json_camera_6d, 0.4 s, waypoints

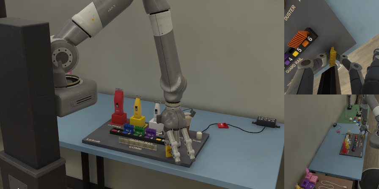R 118 217 1422, 0 94 34, 34 32 -88, 8, tips 0 -16 176, 30 124 157, 0 15 178, -30 125 157. Base. Camera 732, 0 -94 -33
{"arm": {"position": [0.118, 0.217, 1.422], "rotation": [0.939, -0.116, 0.325, 0.345, 0.320, -0.882], "gripper": 0.008, "thumb": [0.000, -0.016, 0.176], "index": [0.030, 0.124, 0.157], "middle": [0.000, 0.015, 0.178], "ring": [-0.030, 0.125, 0.157]}, "base": [0.000, 0.000, 0.000]}

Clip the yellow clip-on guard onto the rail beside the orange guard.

{"arm": {"position": [0.118, 0.205, 1.418], "rotation": [0.939, -0.116, 0.325, 0.345, 0.320, -0.882], "gripper": 0.000, "thumb": [0.000, -0.012, 0.175], "index": [0.030, 0.115, 0.164], "middle": [0.000, 0.009, 0.176], "ring": [-0.030, 0.118, 0.163]}, "base": [0.000, 0.000, 0.000]}
